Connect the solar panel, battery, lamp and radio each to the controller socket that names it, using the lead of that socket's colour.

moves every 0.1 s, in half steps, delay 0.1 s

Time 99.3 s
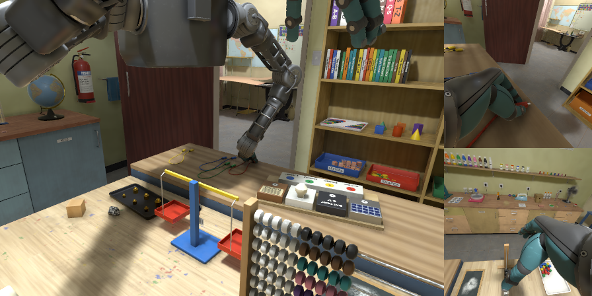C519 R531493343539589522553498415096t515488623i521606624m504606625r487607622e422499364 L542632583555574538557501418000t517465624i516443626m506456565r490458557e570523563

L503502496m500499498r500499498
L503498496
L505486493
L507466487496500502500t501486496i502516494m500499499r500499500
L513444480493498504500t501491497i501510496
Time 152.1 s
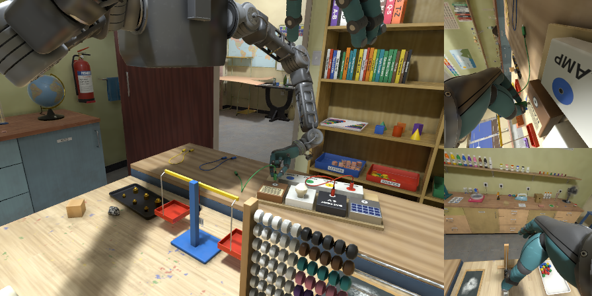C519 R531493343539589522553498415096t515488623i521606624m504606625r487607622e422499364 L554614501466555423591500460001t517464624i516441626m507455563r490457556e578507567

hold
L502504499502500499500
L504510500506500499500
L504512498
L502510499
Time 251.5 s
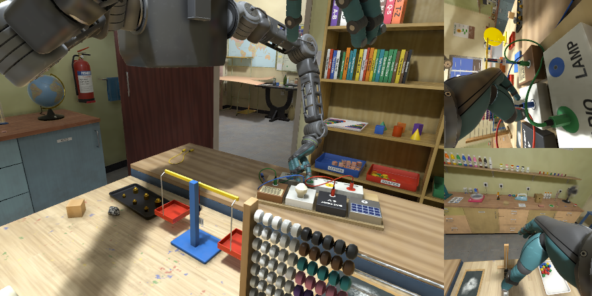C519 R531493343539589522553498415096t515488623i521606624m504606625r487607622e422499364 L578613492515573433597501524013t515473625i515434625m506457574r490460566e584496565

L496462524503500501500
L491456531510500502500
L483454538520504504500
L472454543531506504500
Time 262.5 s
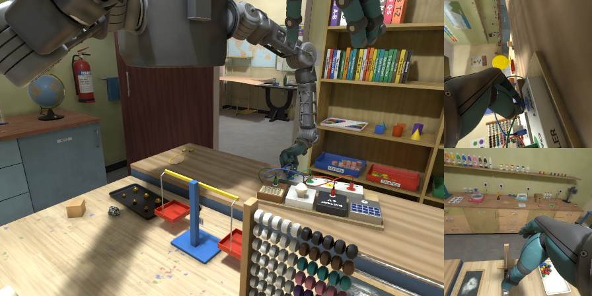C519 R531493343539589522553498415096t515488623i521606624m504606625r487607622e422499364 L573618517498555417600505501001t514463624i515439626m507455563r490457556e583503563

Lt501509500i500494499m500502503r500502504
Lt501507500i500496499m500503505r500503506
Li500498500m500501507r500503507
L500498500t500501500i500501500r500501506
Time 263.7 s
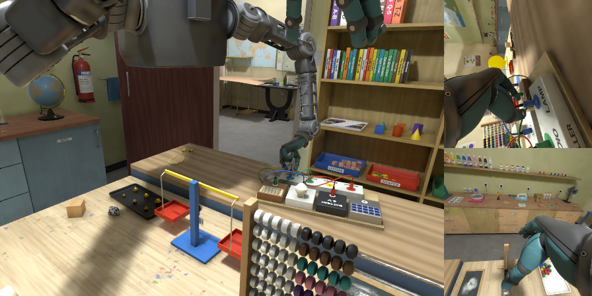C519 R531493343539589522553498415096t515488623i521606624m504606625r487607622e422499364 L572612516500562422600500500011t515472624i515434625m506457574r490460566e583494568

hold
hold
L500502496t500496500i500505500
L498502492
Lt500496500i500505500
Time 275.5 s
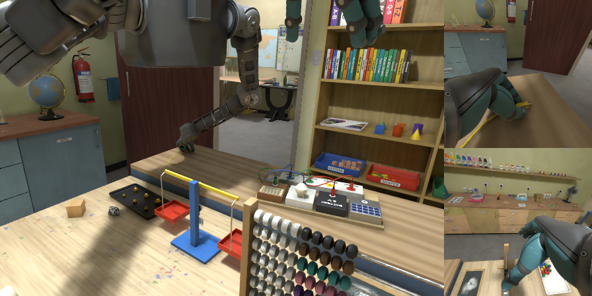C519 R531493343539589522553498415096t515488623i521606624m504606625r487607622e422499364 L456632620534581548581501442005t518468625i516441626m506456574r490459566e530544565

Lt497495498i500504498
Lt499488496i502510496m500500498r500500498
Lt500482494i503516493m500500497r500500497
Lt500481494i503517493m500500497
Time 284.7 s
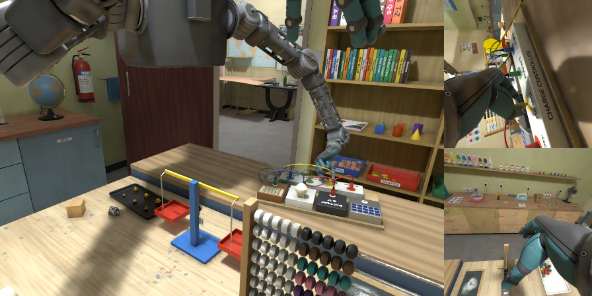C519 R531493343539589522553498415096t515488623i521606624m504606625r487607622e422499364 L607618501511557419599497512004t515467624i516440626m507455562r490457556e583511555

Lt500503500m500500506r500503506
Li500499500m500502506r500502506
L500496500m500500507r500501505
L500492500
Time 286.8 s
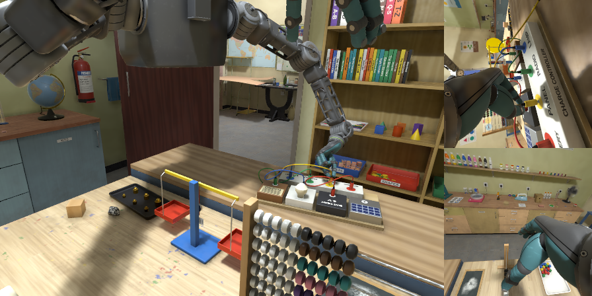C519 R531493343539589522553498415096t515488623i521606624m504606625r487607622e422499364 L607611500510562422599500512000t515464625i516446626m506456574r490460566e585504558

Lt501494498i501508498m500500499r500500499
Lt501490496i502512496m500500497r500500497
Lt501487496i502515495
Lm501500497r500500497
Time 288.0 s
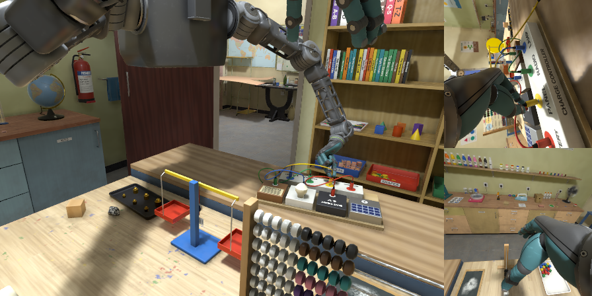C519 R532493343539589522553498415096t515488623i521606624m504606625r487607622e422499364 L608611500510562422599500512000t516464625i521450626m507456565r490459558e585503558

L497514504m500499498r500499499
L496516502
L495518503
L496518502t505484496r500499499
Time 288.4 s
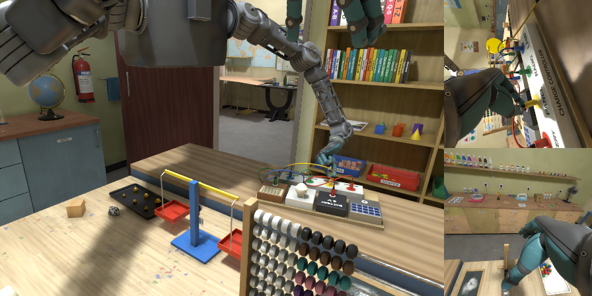C519 R532493343539589522553498415096t515488623i521606624m504606625r487607622e422499364 L608612501510562422599500512000t511464625i521451625m506455563r490458557e585505557

L496518502t505487497i498509497m500500501r500499500
L497516499m500501502r500500502
L499514498
L499512498m500501503r500501502
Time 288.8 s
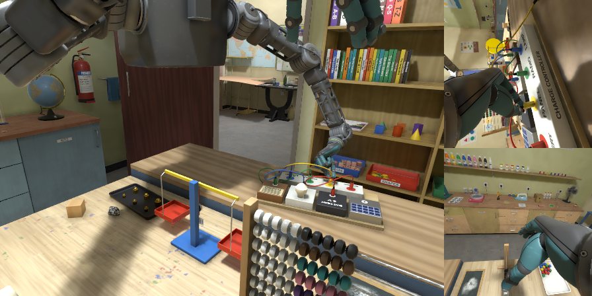C519 R531493343539589522553498415096t515488623i521606624m504606625r487607622e422499364 L607614501510562422599500512000t508464625i517451625m506456564r490457557e585506556

L501512497
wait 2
L501508497
L503504496
L504500498
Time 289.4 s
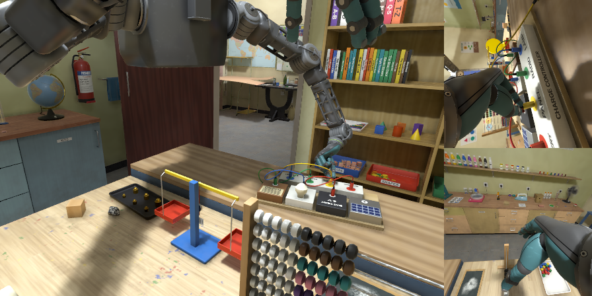C519 R531493343539589522553498415096t515488623i521606624m504606625r487607622e422499364 L607614501509562422599500512000t507464625i517451625m506456567r490458559e585506556

L506498499
hold
hold
hold
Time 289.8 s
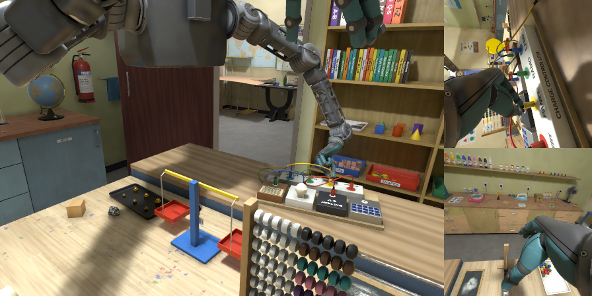C519 R531493343539589522553498415096t515488623i521606624m504606625r487607622e422499364 L607614502509562422599500512000t508464625i517451625m506456567r490458559e585506556

Lt507489497i501507497m500500501r500501502
Lt507497499i500498500m500500504r500501504
Lt507505500i498487501m500500506r500501506
Lt507508500i498483501m500500506r500501505
L503500496t504508499i498483499r500501504
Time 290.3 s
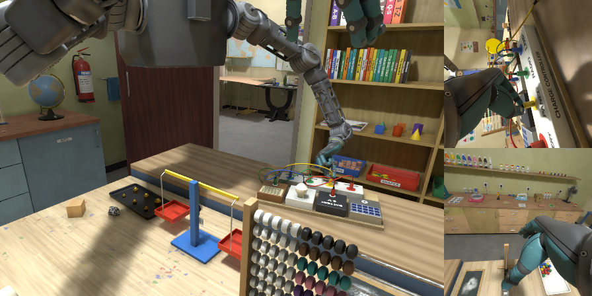C519 R531493343539589522553498415096t515488623i521606624m504606625r487607622e422499364 L608614502510562422599500512000t514466625i516445626m506457571r490459563e585506556

Lt501505499i499490499r500500502
L500498500i500497500
hold
L499496503t499500500
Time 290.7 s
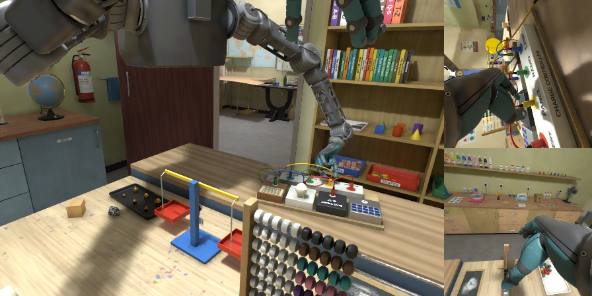C519 R531493343539589522553498415096t515488623i521606624m504606625r487607622e422499364 L608614501510562422599500512013t516472624i515433625m506456574r490460566e585506556

L499492507
L501482515i500501500
L501470524
L496460533505500502500
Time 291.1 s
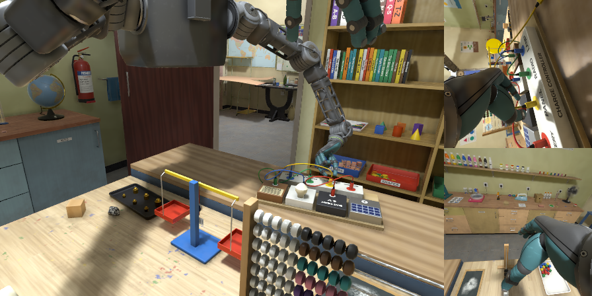C519 R531493343539589522553498415096t515488623i521606624m504606625r487607622e422499364 L608611503510562422599500512013t515473624i515433626m506456574r490460566e585504558

L485456541514502502500
L469456549528504502500
L452456555541506502500
L439460557550508502500
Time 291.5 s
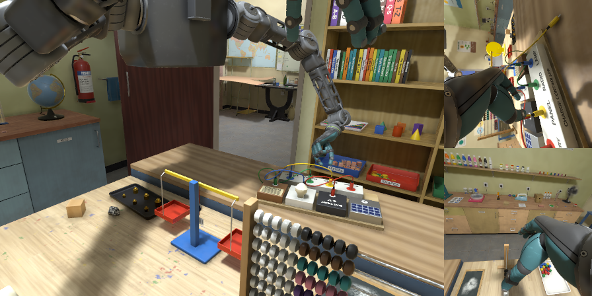C519 R531493343539589522553498415096t515488623i521606624m504606625r487607622e422499364 L604603512508572431599499511012t515473624i515434626m506456574r490460566e584493567

L434466556555508502500
L434478551557508503500
L436490546560508504500
L437504540560508504500
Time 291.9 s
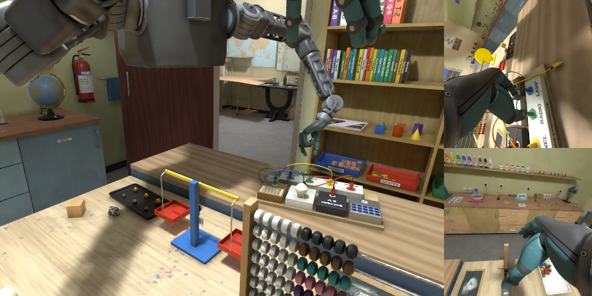C519 R531493343539589523553498415096t515488623i521606624m504606625r487607622e422499364 L591598525505593462600497505012t515472624i515434626m506456574r490460566e579480578

L440516537560508504500
L444528535559508502500
L446540531556508501500
L449556528553506503500
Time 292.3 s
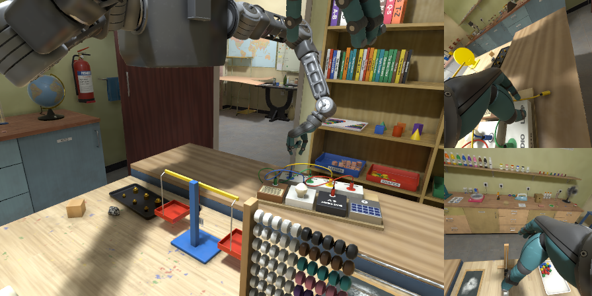C519 R531493343539589522553498415096t515488623i521606624m504606625r487607622e422499364 L579602533503600502600497498012t515472624i515434626m506456574r490460566e580481577

L453570526548506503500
L463568521538504501500
L474552515525504501500e517548449
L487532511513502500500e509528469
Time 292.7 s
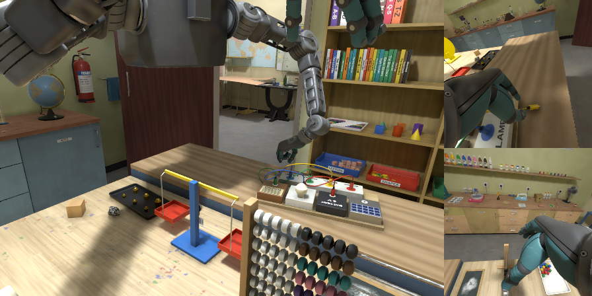C519 R531493343539589522553498415096t515488623i521606624m504606625r487607622e422499364 L571614539502595531600500494012t515472624i515434626m506456574r490460566e585493566

L497514504506500499500
hold
hold
hold
L498510505500502500500
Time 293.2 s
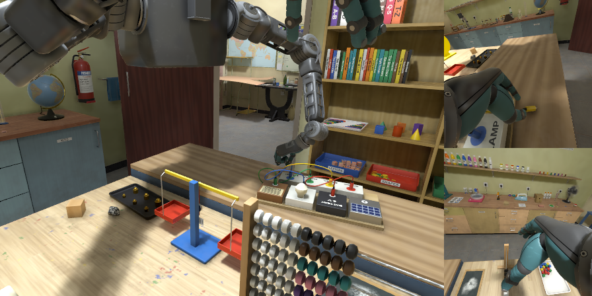C519 R531493343539589522553498415096t515488623i521606624m504606625r487607622e422499364 L569617540502593536600500494012t515472624i515434626m506456574r490460566e586497562

L495522512503504501500
L492538520507504501500
L491546522507506501500
L494546519506504499500
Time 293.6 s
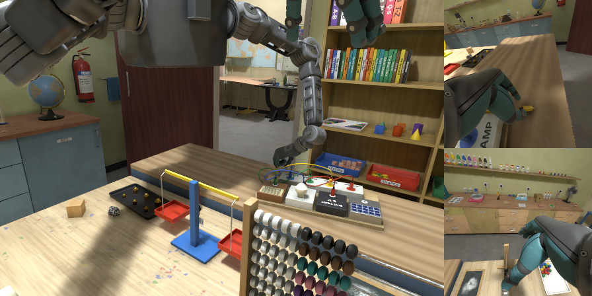C519 R531493343539589522553498415096t515488623i521606624m504606625r487607622e422499364 L569622543503592538600500491012t515472624i515434626m506456574r490460566e586500560

L496538513
L498530505
L499526503
L500520500
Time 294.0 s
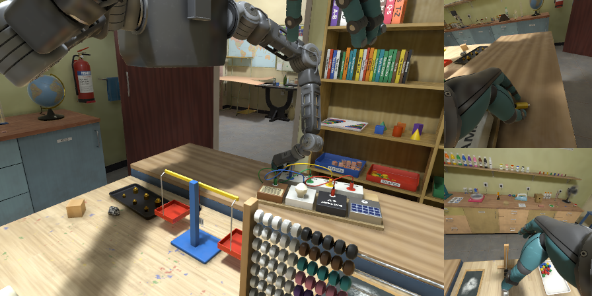C519 R531493343539589522553498415096t515488623i521606624m504606625r487607622e422499364 L568630545504592540600500490012t515472624i515434626m506456574r490460566e585506556

L502514499
L500510500
Lt499501501
Li499501500
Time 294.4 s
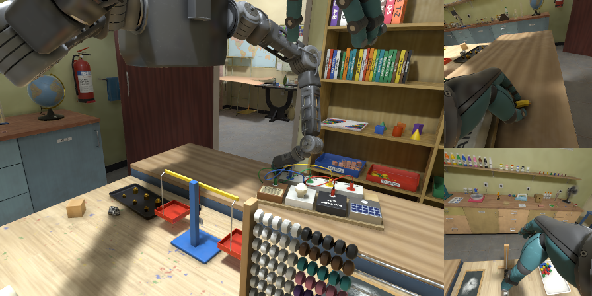C519 R532493343539589522553498415096t515488623i521606624m504606625r487607622e422499364 L568631545503592540600501490012t516472624i516433626m506456574r490460566e585507555

Lt499499500i500504499
Lt499494499i500509498m500500498r500500497
L498504501t499496499i500508498m500500497
L498494501i500504499m500500497r500500497
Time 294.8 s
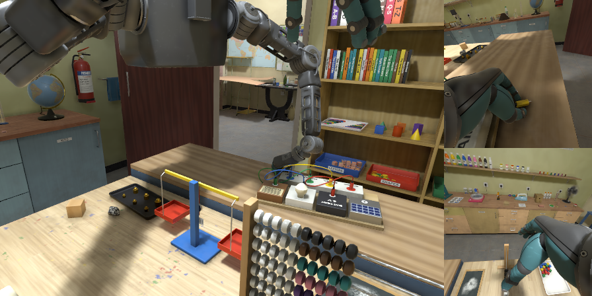C519 R532493343539589522553498415096t515488623i521606624m504606625r487607622e422499364 L568631545504592540599500490007t517470624i516438624m507456573r490460565e585507555

L496490502t498504501i499494501m500500502r500500502
Lm500500502
Lm500500502
Lm500500501
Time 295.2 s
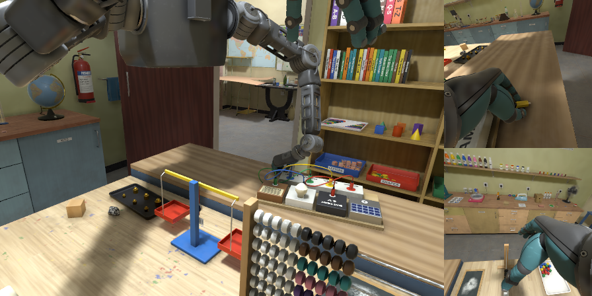C519 R531493343539589522553498415096t515488623i521606624m504606625r487607622e422499364 L568630545504592540599500490011t515472624i515435625m507456573r490460566e585506555

hold
Lt500493500i500504501
Lt500494500
Lt500494500i501505500
Lt500495500i501508500
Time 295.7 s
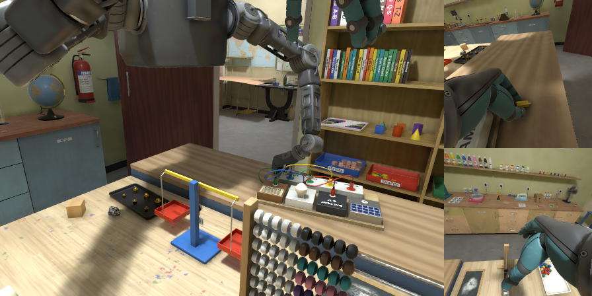C519 R531493343539589522553498415096t515488623i521606624m504606625r487607622e422499364 L568630545504592540600500490006t515468625i515438626m507456574r490460566e585506555

Lt500495500
Lt500499499i500503499
Lt501492497i501508496m500500499r500500499
Lt501485494i502513494m500500497r500500497
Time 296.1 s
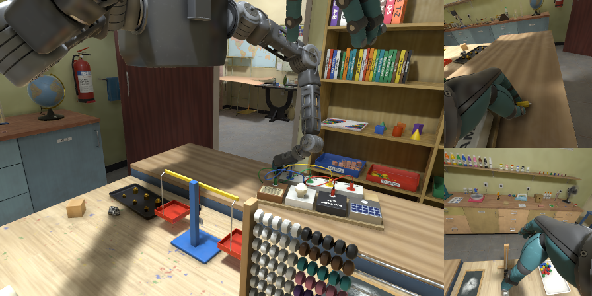C519 R531493343539589522553498415096t515488623i521606624m504606625r487607622e422499364 L568630545504592540599500490003t515467625i516441626m507456574r490460566e585506555

Lt502481493i503516493
Li503516494m500500497r500500497
Lt502483494m500500497r500500497
Lm500500497
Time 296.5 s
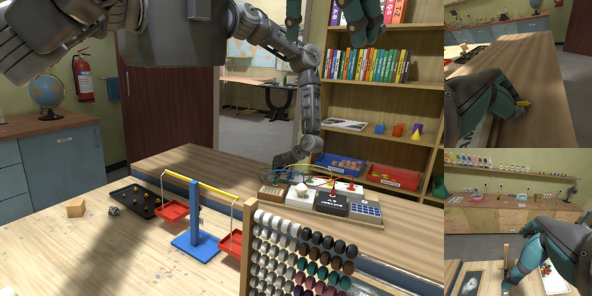C519 R531493343539589522553498415096t515488623i521606624m504606625r487607622e422499364 L568630545504592540599500490000t515464624i516442625m507456571r490459562e585506555

Lm500500497r500500497
hold
Lm500500497r500499497
hold
Lm500500497r500499498
hold
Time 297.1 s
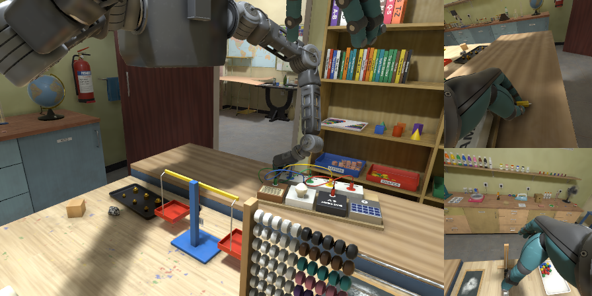C519 R531493343539589522553498415096t515488623i521606624m504606625r487607622e422499364 L568630545504592540599500490001t515464624i516442625m507456566r490459558e585506555

L500498500t503484495m500499498r500499498
L500494500
L502482499
L507466496497500499500
L514448488493498499500
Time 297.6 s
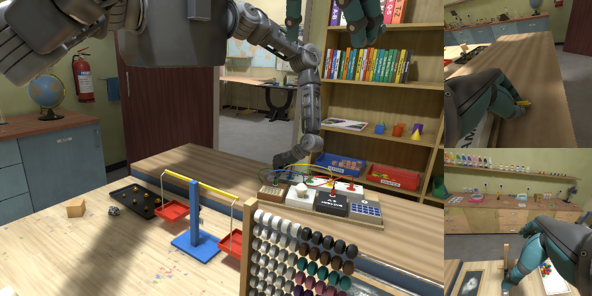C519 R531493343539589522553498415096t515488623i521606624m504606625r487607622e422499364 L568629545504592540599500490001t515464624i516442625m507455563r490457556e585505556

L523432479488496499500
L529422465481494498500
L531420451474492497500
L531424437470490497500
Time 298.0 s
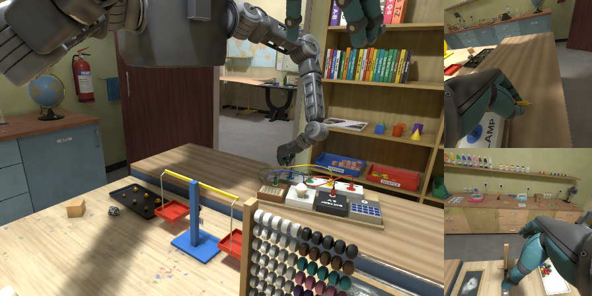C519 R531493343539589522553498415096t515488623i521606624m504606625r487607622e422499364 L572616541504594533600498492001t515464624i516442625m507455563r490457555e585495564

L531428428465488497500
L533434423464486496500
L536442424462486496500
L544454422462486496500
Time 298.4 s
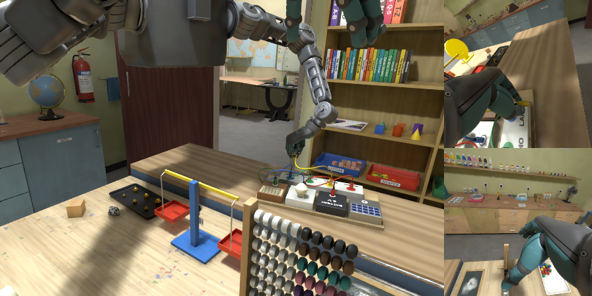C519 R531493343539589522553498415096t515488623i521606624m504606625r487607622e422499364 L579602526505599511600495501001t515464624i516442625m507455563r490457555e583485572

L554470421464488496500
L563484421464488496500
L568494421465488497500
L571500422464488496500
